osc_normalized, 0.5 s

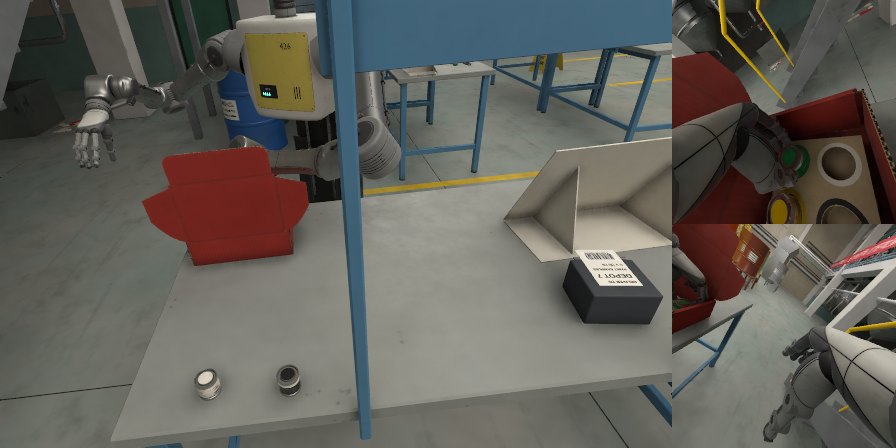R 497 -404 1001, 23 13 -97, 84 48 26, 104, tips 9 -10 133, 25 110 136, 6 112 135, -12 113 132. L 519 13 849, 6 1 -100, -89 45 -5, 36, tips 14 -23 134, 25 -77 136, 7 -75 136, -11 -47 60. Base. Camera 1114 727 1409, -73 -43 -54, -46 88 -8

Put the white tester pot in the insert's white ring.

[0.000, 0.000, 0.000, 0.000, 0.000, 0.000, -1.00, 0.000, 0.000, 0.000, 0.000, 0.000, 0.000, 0.000, 0.000, 0.000, 0.000, 0.000, 0.000, -0.040, 0.045, 0.715, -0.001, 0.012, -0.086, -0.15, -0.010, 0.075, -0.002, 0.000, -0.073, 0.000, 0.000, -0.076, 0.000, 0.000, 0.022, 0.055, 0.000, 0.000, 0.000]
